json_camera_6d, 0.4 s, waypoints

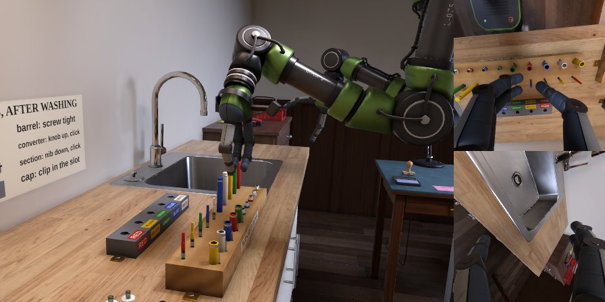R 256 -102 1362, -57 59 57, -53 -80 29, 126, tips 0 -75 146, 12 74 147, -12 74 147. L 16 27 773, -2 98 19, -41 17 -90, 20, tips 0 19 146, 12 -18 147, -12 -18 147. Base. Camera 365, 2 -98 -20
{"right": {"position": [0.256, -0.102, 1.362], "rotation": [-0.623, 0.136, -0.770, -0.530, -0.797, 0.289], "gripper": 0.126, "thumb": [0.000, -0.075, 0.146], "index": [0.012, 0.074, 0.147], "middle": [-0.012, 0.074, 0.147]}, "left": {"position": [0.016, 0.027, 0.773], "rotation": [0.912, 0.097, -0.398, -0.409, 0.168, -0.897], "gripper": 0.020, "thumb": [0.000, 0.019, 0.146], "index": [0.012, -0.018, 0.147], "middle": [-0.012, -0.018, 0.147]}, "base": [0.000, 0.000, 0.000]}

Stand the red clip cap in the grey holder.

{"right": {"position": [0.257, -0.104, 1.355], "rotation": [-0.623, 0.140, -0.770, -0.527, -0.802, 0.281], "gripper": 0.126, "thumb": [0.000, -0.075, 0.146], "index": [0.012, 0.074, 0.147], "middle": [-0.012, 0.074, 0.147]}, "left": {"position": [0.018, 0.028, 0.767], "rotation": [0.913, 0.101, -0.396, -0.408, 0.173, -0.896], "gripper": 0.021, "thumb": [0.000, 0.019, 0.146], "index": [0.012, -0.019, 0.147], "middle": [-0.012, -0.019, 0.147]}, "base": [0.000, -0.002, 0.001]}
